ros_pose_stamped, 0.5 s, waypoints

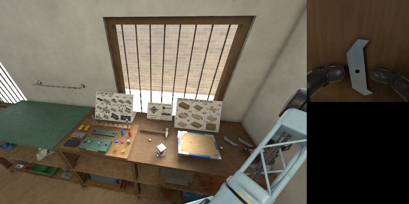R 316 -643 9, -1 1 -100, 95 -32 -1, 44, tips 0 -35 158, 30 125 157, 0 32 160, -30 124 157. Base. Head -12 33. Camera 27 184 871, 82 -18 -55, -21 -98 0
pose: {position: {x: 0.3163, y: -0.6433, z: 0.0092}, orientation: {x: -0.813, y: -0.582, z: 0.001, w: 0.004}}
gripper: {position: 0.0438}
thumb: {thumb_x: 0.0000, thumb_y: -0.0348, thumb_z: 0.1576}
index: {index_x: 0.0303, index_y: 0.1245, index_z: 0.1569}
middle: {middle_x: 0.0000, middle_y: 0.0323, middle_z: 0.1597}
ring: {ring_x: -0.0303, ring_y: 0.1242, ring_z: 0.1570}
base: {forward: 0.0000, left: 0.0000, turn_left: 0.000}
head: {pan: -0.212, tilt: 0.584}

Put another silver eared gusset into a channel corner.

pose: {position: {x: 0.3163, y: -0.6434, z: 0.0093}, orientation: {x: -0.813, y: -0.583, z: 0.001, w: 0.004}}
gripper: {position: 0.0164}
thumb: {thumb_x: 0.0000, thumb_y: -0.0195, thumb_z: 0.1577}
index: {index_x: 0.0303, index_y: 0.1243, index_z: 0.1571}
middle: {middle_x: 0.0000, middle_y: 0.0195, middle_z: 0.1597}
ring: {ring_x: -0.0303, ring_y: 0.1237, ring_z: 0.1576}
